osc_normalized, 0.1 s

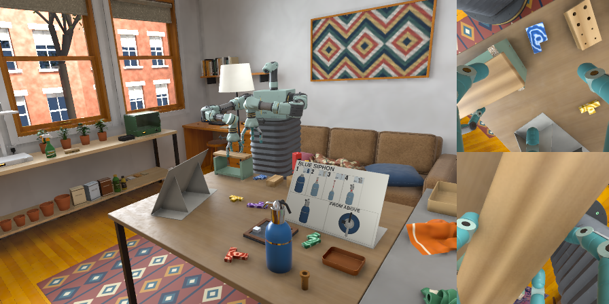R 417 -119 155, -1 -1 -100, -100 5 1, 91, tips 0 -73 145, 36 27 147, -32 28 146. L 457 60 271, 0 0 -100, 4 100 0, 114, tips 0 65 147, 56 -32 147, -56 -33 147. Base. Camera 2078 1041 705, -78 -57 -26, -57 82 -7

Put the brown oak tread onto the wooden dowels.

[-0.002, 0.003, -0.013, 0.000, 0.001, -0.006, -0.07, 0.000, 0.000, 0.000, 0.000, 0.000, 0.000, 0.000, 0.000, 0.000, -0.002, 0.002, 0.001, 0.000, 0.000, 0.000, -0.61, 0.000, 0.000, 0.000, 0.000, 0.000, 0.000, 0.000, 0.000, 0.000, 0.000, 0.000, 0.000]
